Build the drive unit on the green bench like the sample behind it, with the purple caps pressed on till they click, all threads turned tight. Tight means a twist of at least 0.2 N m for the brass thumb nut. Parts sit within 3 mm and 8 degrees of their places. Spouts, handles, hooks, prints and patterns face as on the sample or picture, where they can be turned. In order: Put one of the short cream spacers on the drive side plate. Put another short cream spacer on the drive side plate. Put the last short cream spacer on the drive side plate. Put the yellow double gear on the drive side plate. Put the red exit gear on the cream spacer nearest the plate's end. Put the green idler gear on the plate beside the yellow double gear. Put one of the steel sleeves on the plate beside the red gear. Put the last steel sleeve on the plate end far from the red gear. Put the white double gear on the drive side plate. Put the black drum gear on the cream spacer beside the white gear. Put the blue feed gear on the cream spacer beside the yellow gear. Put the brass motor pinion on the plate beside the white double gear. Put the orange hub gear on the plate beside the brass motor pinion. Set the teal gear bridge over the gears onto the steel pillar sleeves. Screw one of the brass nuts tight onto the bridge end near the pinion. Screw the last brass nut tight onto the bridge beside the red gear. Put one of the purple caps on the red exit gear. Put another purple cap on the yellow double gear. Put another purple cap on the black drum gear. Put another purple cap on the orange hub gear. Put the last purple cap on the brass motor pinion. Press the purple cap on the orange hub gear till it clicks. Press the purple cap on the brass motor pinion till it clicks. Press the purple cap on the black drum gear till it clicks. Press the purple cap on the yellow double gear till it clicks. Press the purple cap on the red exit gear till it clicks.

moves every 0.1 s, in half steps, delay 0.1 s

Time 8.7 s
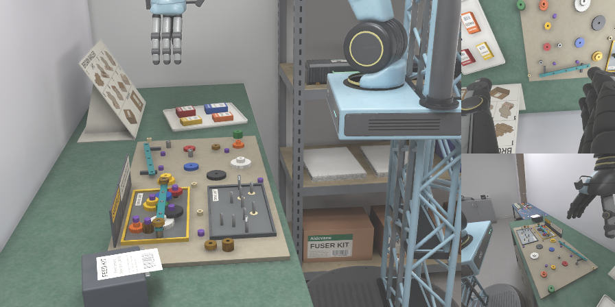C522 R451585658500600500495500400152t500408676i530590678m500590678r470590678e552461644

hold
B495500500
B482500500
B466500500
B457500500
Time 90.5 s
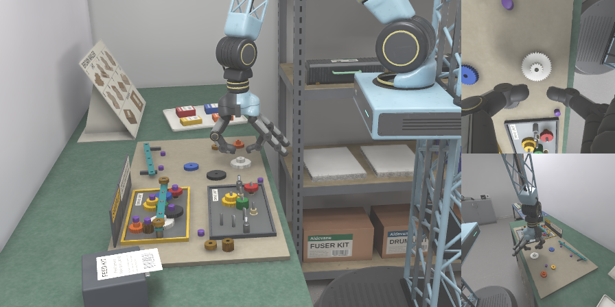C522 R500648614502600500600498496027t500474658i530625657m500524660r470619662e541478650

R499508520r500506494
hold
hold
hold
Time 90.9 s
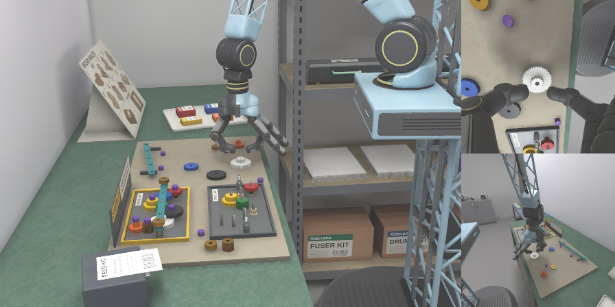C522 R500650618502600499600498495027t500474658i530625657m500524660r470619662e541479653

R500506500r500506495
R500510500
R500516498r500504497
R500518500r500502498
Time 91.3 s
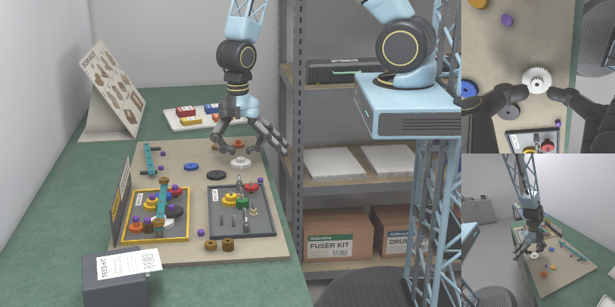C522 R500651618502600500600498495027t500474658i530625657m500524660r470623658e540480653

R500516500
R500512500
R500508500r500501499
R500506500
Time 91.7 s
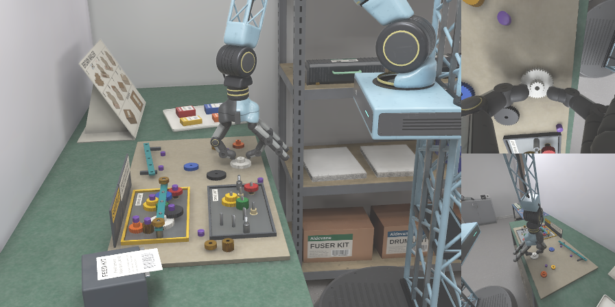C522 R500654618502600500600498495027t500474658i530625657m500524660r470624657e537482652

hold
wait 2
Rt500504499m500497500
Rt500505499m500495500
hold
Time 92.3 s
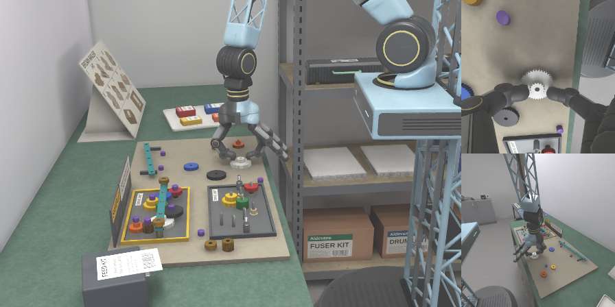C522 R499655618502600500600498495024t500475658i530625657m500522660r470625657e536482651

Rt500504500m500495500
Rm500495500
Rt500503500m500495500
Rt500504500m500495500
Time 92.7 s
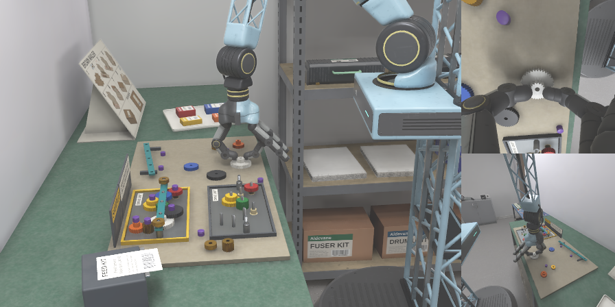C522 R499655617502600500600498495014t500479658i530625657m500516660r470625657e536482651

Rt500500499i500499501m500498499r500499501
Rt500501498i500494505m500497498r500494505
Ri500493506r500493506
R500496500t500503499i500492506m500496498r500492506
R500490500i500492506r500492506
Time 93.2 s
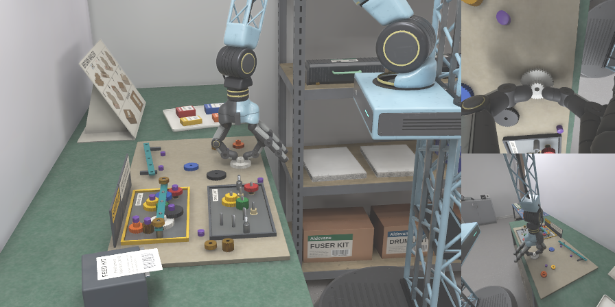C522 R499655618502600500600498495014t500479658i530620661m500516660r470620661e536482651

R500482494i500492506r500493505
R501472482i500494504r500494504
R503464456
R502460426
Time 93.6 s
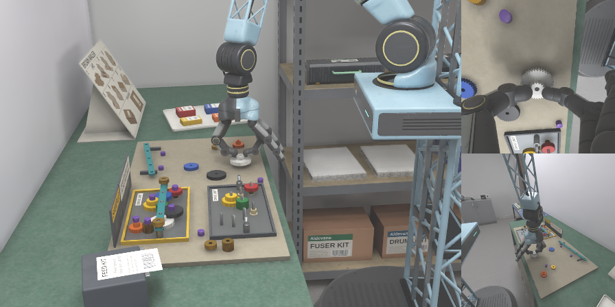C522 R500651616502600500600498495013t500479658i530611667m500516660r470612667e539480651

R504462400
R503466382
R503474372
R504484368
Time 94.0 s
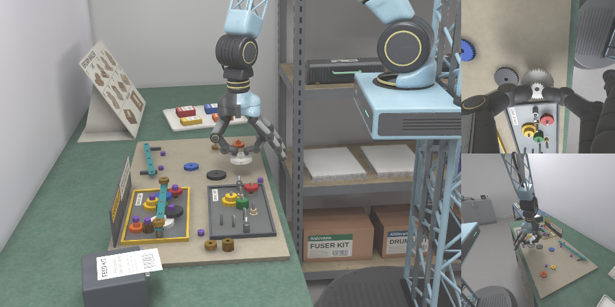C522 R500643596501600500600499495013t500479658i530610668m500516660r470610668e541476641

R506492370
R505496372
R504498370
R503500370
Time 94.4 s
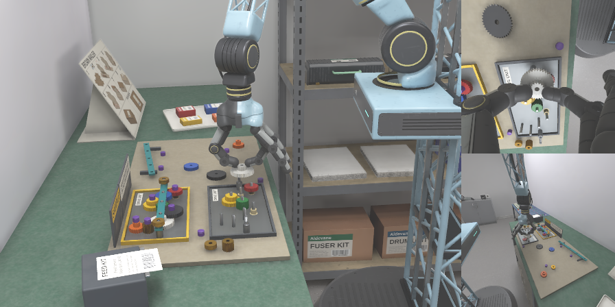C522 R501641569501600500600499495013t500479658i530610668m500516660r470610668e536478626

R505502378500500500500
R504506390
R503506414
R503508444
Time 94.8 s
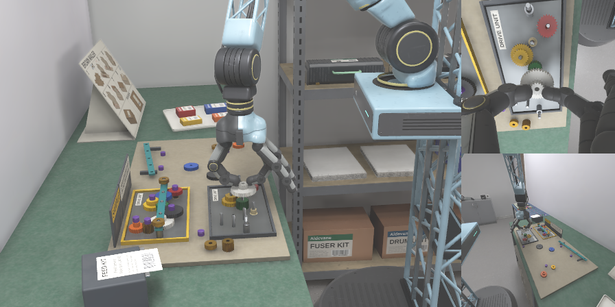C522 R502641542502600501600498495013t500479658i530610668m500516660r470610668e530484610

R502504472
R501502490
hold
hold
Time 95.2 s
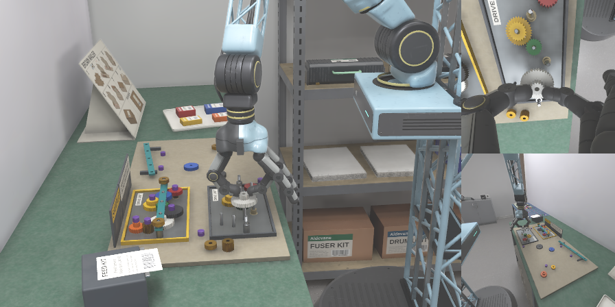C522 R502642534502600500600498495013t500479658i530610668m500516660r470610668e528486605

hold
R500506500
R500512498
R500516498
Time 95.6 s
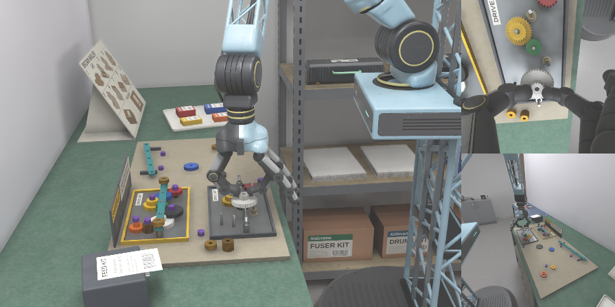C522 R502643534501600500600499495013t500479658i530610668m500516660r470610668e528486605

R500514500
R500510502
R500508500
R500508500
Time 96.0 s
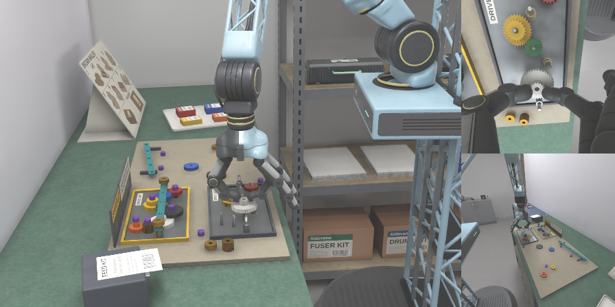C522 R502646534501600500600499495013t500479658i530610668m500516660r470610668e526488604

R500510500
R502514500
R502520500
R500524502
